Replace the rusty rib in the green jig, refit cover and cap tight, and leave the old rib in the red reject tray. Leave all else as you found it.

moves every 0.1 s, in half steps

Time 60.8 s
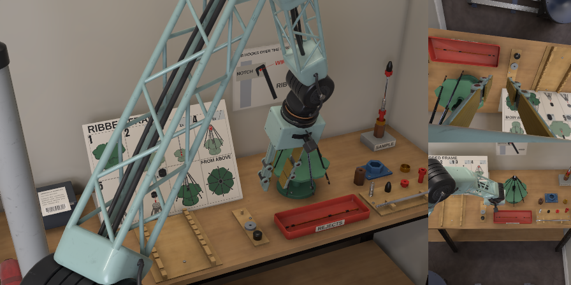C533 R538730554483596522406491466044e518551480

R409552458470496482500
R425566465474496480500
R446578475476496481500
R470576486483498484500
R488556495489500488500
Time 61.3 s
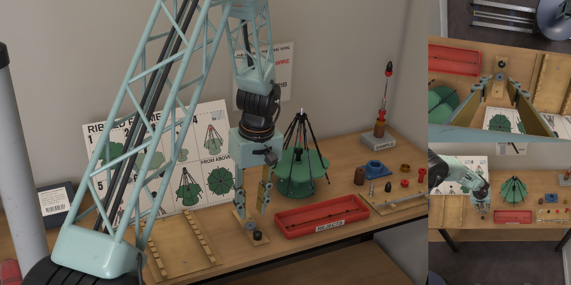C533 R521748547498600502406499465044e503558493

R499530498
hold
R499500498
hold
hold
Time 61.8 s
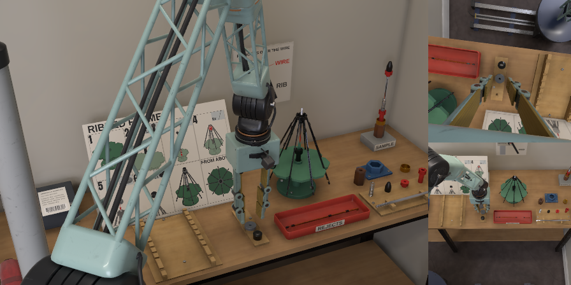C533 R521751547500600500406500465044e501561496

hold
R498516501
R498532501
R498540501
R500532500
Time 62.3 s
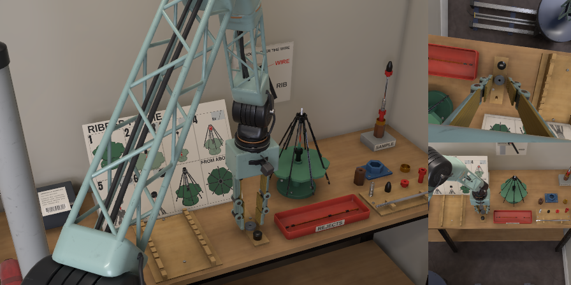C533 R521757547500600500406500465044e502565499

R500518500
hold
hold
R500500500500500500460
R500500500500500500460
